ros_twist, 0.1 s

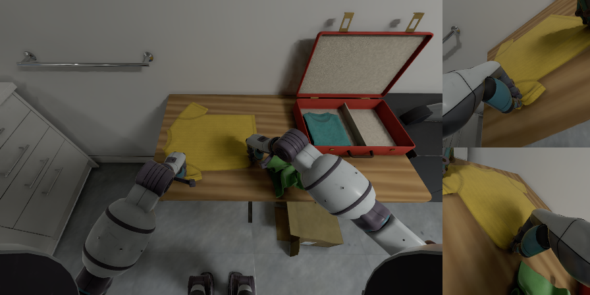R 532 -140 21, 0 0 -100, 87 50 0, 0, tips 19 54 152, 31 59 154, 5 65 154. L 449 164 21, 1 0 -100, -100 0 -1, 0, tips 21 -46 153, 30 -62 155, 6 -61 154. Base. Head 0 56. Camera 110 0 727, 56 0 -83, 0 -100 0

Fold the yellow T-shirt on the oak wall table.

right_twist: {linear: {x: 0.000, y: 0.000, z: 0.000}, angular: {x: 0.00, y: 0.00, z: 0.00}}
right_gripper: {position: 0.000}
right_thumb: {thumb_x: 0.000, thumb_y: 0.000, thumb_z: 0.000}
right_index: {index_x: 0.000, index_y: 0.000, index_z: 0.000}
right_middle: {middle_x: 0.000, middle_y: 0.000, middle_z: 0.000}
left_twist: {linear: {x: 0.000, y: 0.000, z: 0.000}, angular: {x: 0.00, y: 0.00, z: 0.00}}
left_gripper: {position: 0.000}
left_thumb: {thumb_x: 0.000, thumb_y: 0.000, thumb_z: 0.000}
left_index: {index_x: 0.000, index_y: 0.000, index_z: 0.000}
left_middle: {middle_x: 0.000, middle_y: 0.000, middle_z: 0.000}
cmd_vel: {linear: {x: 0.000, y: 0.000}, angular: {z: 0.00}}
head: {pan: 0.00, tilt: 0.00}
